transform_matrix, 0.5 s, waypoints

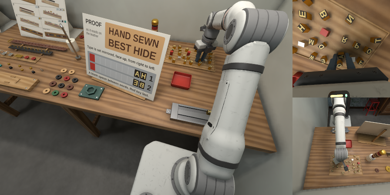R 694 37 26, 0 0 -100, 50 -87 0, 26. Base. Camera -8 170 541, 54 16 -83, 29 -96 0
matrix: 0.868 0.496 0.000 0.694 0.496 -0.868 0.003 0.037 0.002 -0.003 -1.000 0.026; gripper: 0.026
base: 0.000 0.000 0.000

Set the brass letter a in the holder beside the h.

matrix: 0.868 0.496 0.001 0.694 0.496 -0.868 0.003 0.037 0.003 -0.003 -1.000 0.026; gripper: 0.012
